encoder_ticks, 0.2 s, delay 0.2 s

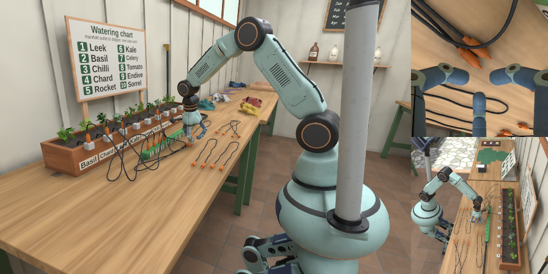R joints 14 27 95 -6 51 73, 461 -152 29, -9 -11 -99, 14 -99 10, 29, tips 0 -23 132, 19 11 133, -19 11 133. Torso joints 186. Base. Camera 60 762 418, 33 -88 -35, -93 -37 6
2206,2356,3134,1975,2625,2875,29,0,-23,132,19,11,133,-19,11,133,186,0,0,2048

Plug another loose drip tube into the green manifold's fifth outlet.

2183,2376,3139,1975,2618,2964,29,0,-23,132,20,11,133,-19,11,133,186,0,0,2048
